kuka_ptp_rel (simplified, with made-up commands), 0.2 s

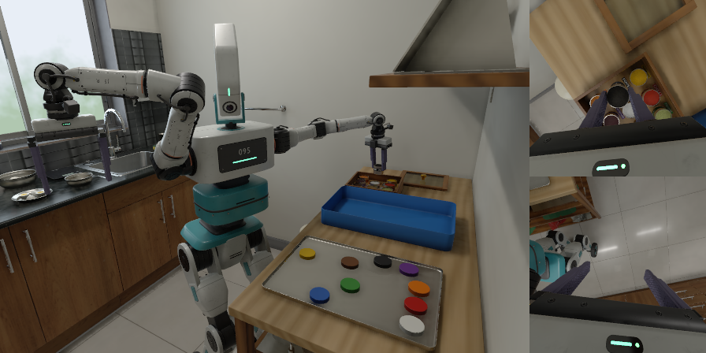R joints 136 -4 65 107 38 97 63, 139 -507 359, 0 0 -100, 0 -100 0, 128. L joints 95 107 -84 55 -103 90 -145, 151 836 117, 1 18 -98, 100 -4 0, 49. Torso joints 332. Base. Camera 1034 -586 614, -76 57 -32, 61 79 -3

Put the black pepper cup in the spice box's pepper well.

L: PTP_REL {A1 0.02, A2 0.20, A3 -1.63, A4 0.07, A5 0.93, A6 -1.30, A7 0.15}
L: GRIP(42.9)
